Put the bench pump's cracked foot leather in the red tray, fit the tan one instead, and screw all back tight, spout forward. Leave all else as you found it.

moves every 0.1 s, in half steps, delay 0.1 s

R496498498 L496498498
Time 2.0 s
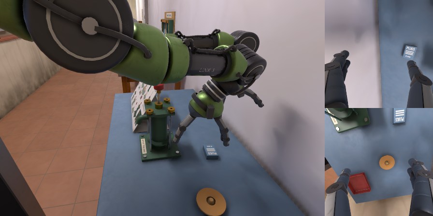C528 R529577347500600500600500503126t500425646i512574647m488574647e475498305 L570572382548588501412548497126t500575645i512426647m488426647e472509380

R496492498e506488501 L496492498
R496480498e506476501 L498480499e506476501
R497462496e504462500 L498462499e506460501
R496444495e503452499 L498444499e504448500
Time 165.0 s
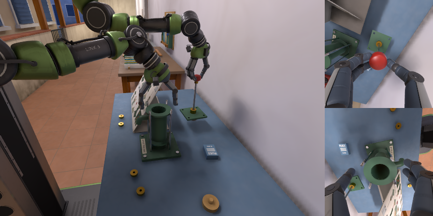C528 R497570387505600500400505495105t500438645i512561647m488560647e413514326 L541556441500600500586500551029t500523644i512477646m488478646e439498431

R465584344500546502500t500512500i500488500m500488500 L485362464500502500500
R460594351500544502500t500512500i500488500m500488500 L479364455500504500500
R454604360500544502500t500512500i500488500m500488500 L471370445
R447616370502544502500t500512500i500488500m500488500 L458382436500504502500
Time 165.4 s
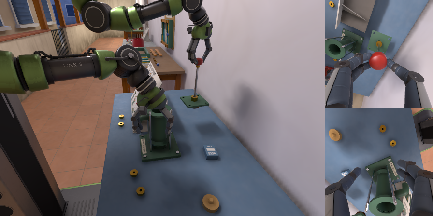C528 R492583362502600500402502521077t500452645i512547647m488546647e402513318 L540536436501600500587499550029t500523644i512477646m488478646e439498429

R448624387502542502500t500512500i500488500m500488500 L446394427500504502500
R456622415500536502500t500511500i500488500m500489500 L429410418500504502500
R468610446500526502500t500509498i500493499m500493499 L418428413500506502500
R481574474500516500500t500503500i500497500m500497500 L406452413
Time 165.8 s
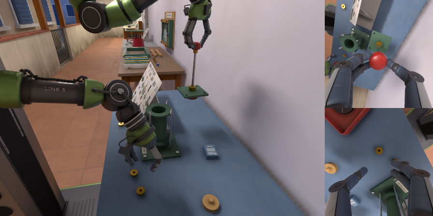C528 R485602343500600500410500543049t500467646i512533647m488532647e396513316 L532519425501600500588499548029t500523644i512477646m488478646e438499425

Rt500507499i500494499m500495499 L399472416500506500500
Rt500516496i500487497m500487497 L394478419
R498502500t500499500i500499500m500500501 L395478425500504502500
Ri500504501m500504501 L401484436500504502500
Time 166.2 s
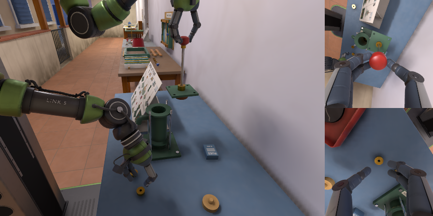C528 R483612339500600500413500549031t500477644i512525645m488525645e398513317 L517514411501600501589499545029t500523644i512477646m488478646e429503420

L409494446
Rt500496501 L425498458
L441496469
L455498478
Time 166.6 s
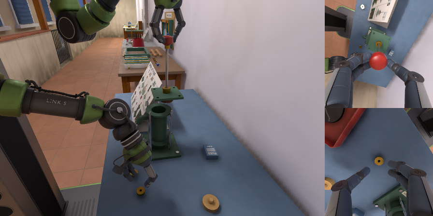C528 R483612339500600500413500549040t500471645i512528646m488528646e398513318 L503513401501600500590499544029t500523644i512477646m488478646e420507418

L466506485500502500500
L477520491
L487528495
L494522499
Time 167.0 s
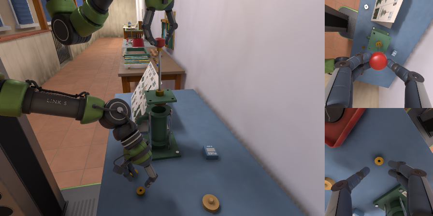C528 R483612339500600500413500549041t500471645i512528646m488528646e398513318 L497516398500600500590500543029t500523644i512477646m488478646e415509419

hold
hold
hold
hold
